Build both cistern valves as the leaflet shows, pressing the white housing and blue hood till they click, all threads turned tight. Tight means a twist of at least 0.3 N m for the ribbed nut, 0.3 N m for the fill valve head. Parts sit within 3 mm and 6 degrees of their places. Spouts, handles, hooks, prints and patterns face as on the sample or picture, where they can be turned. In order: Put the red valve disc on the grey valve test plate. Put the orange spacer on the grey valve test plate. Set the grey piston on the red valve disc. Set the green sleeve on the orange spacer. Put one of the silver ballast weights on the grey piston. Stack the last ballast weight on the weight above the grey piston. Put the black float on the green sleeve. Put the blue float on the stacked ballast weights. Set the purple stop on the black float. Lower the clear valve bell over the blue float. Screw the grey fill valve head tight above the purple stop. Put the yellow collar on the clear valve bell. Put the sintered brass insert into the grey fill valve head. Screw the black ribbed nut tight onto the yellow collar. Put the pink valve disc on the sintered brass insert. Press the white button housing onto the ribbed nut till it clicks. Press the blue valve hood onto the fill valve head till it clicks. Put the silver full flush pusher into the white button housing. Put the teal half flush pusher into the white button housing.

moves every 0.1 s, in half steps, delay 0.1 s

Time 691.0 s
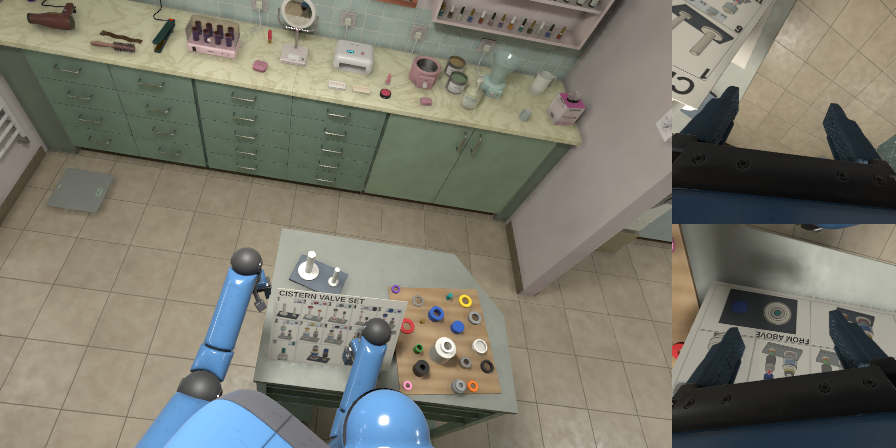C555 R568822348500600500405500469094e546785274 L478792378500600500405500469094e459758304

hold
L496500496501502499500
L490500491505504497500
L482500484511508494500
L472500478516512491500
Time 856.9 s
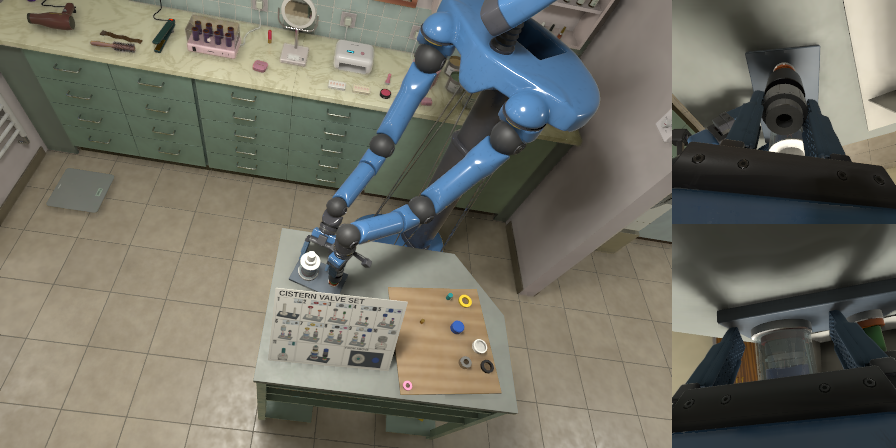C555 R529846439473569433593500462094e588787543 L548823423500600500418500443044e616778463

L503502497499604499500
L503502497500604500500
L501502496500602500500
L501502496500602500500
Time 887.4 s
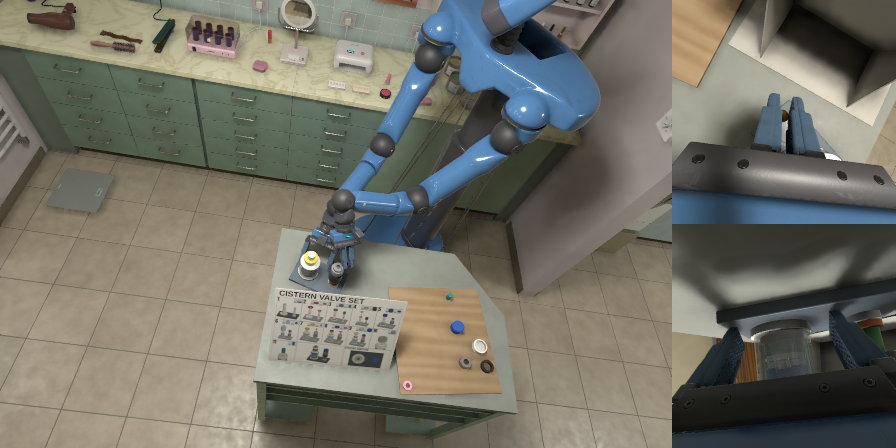C555 R530846439473569433593500462094e588787543 L552805419520579441405501469012e612781478

L486516501
L496510499
hold
hold
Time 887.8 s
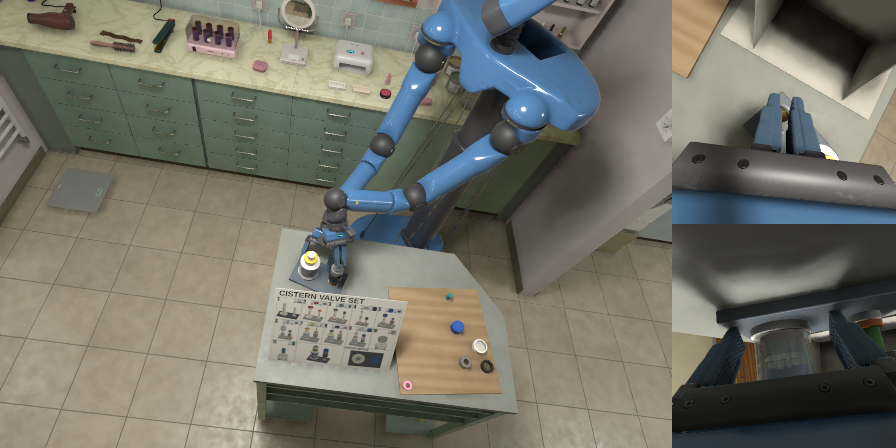C555 R530846439473569433593500462094e588787543 L549807420519579442405500469012e612780478

L497502497
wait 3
L498504496
hold
hold
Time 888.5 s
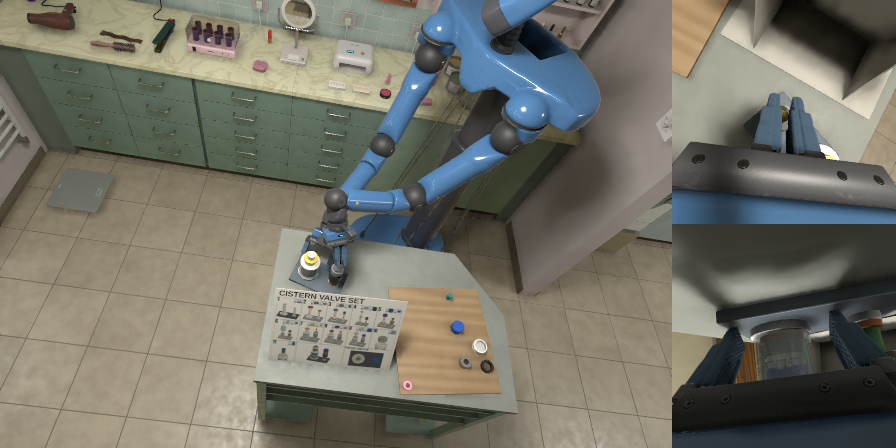C555 R530846439473569433593500462094e588787543 L550808420519579442405500469012e612780478

hold
L497508500
L496514502
L497516500
L499516499
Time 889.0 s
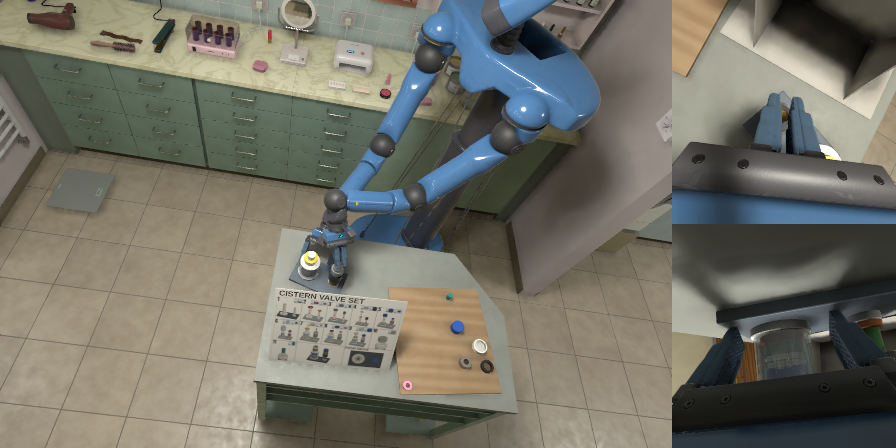C555 R530846439473569433593500462094e588787543 L549810420519579441405500469012e612781478

L499516499
L497516497
L497516497
L497512497500500500511
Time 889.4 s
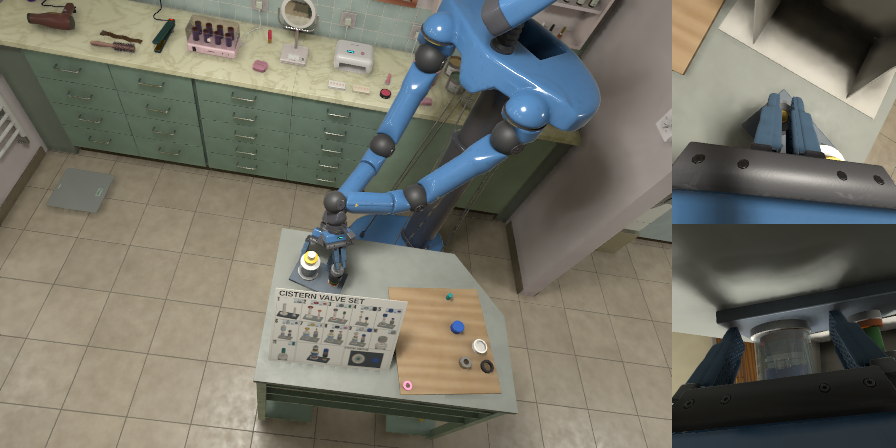C555 R530846439473569433593500462094e588787543 L549812420519579441405500469012e613781478

L497508497
hold
hold
L499502499
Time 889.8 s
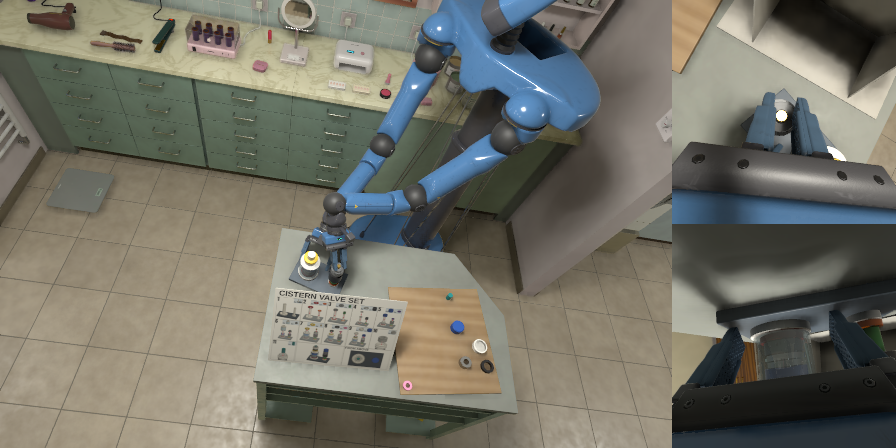C555 R530846439473569433593500462094e588787543 L549813420519579441405500469023e613781478

hold
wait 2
L497490497
L501476496501500501531
L522468490503496503500
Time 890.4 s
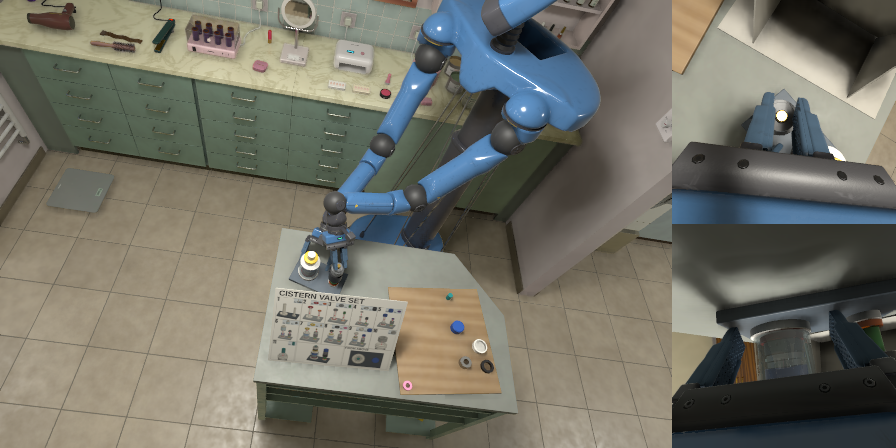C555 R530846439473569433593500462094e588787543 L550810420519579442405500469023e613781478

L549468482506494505500
L575484473509492508500
L590506468508490509500
L594520466508488509500
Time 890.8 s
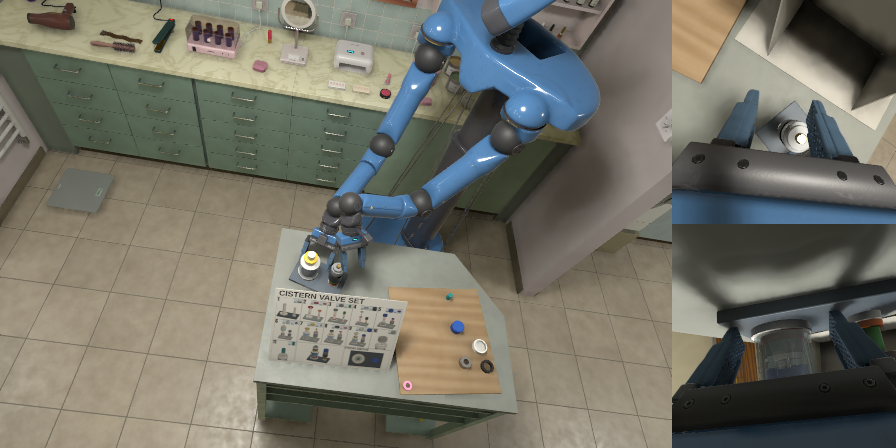C555 R530846439473569433593500462094e587787543 L565807415517583447407495464054e623789476

L594522466510488509500
L593524465510488509500
L591524464510488509500
L593524462510488506500
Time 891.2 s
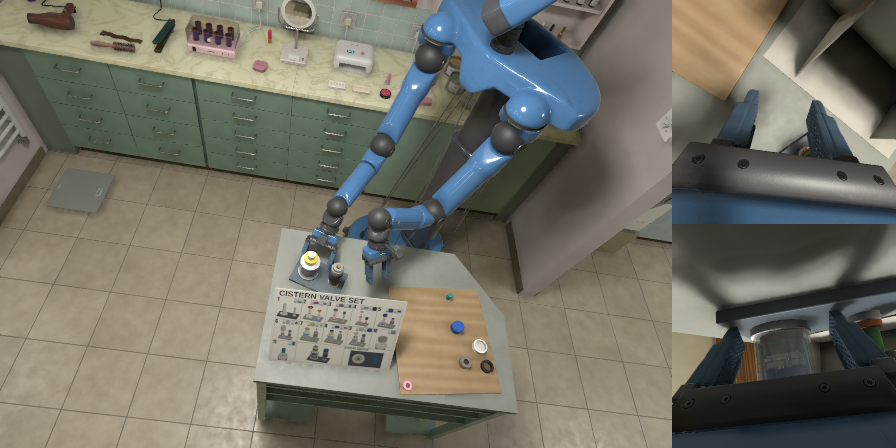C555 R530846439473569433593500462094e588787543 L587811408514588455411491455054e637796474

L594524461510488506500
L591524461510488509500
L590522459510488509500
L590522457510488506500
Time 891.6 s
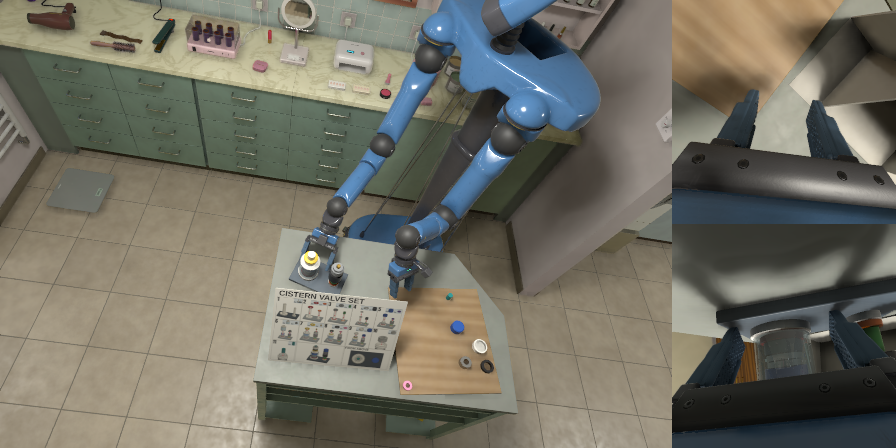C555 R530846439473569433593500462094e587787543 L610817399511593464417489446054e649800472

L588522455510488506500
L587524454510486506500
L586522451510486506500
L586522451510488506500
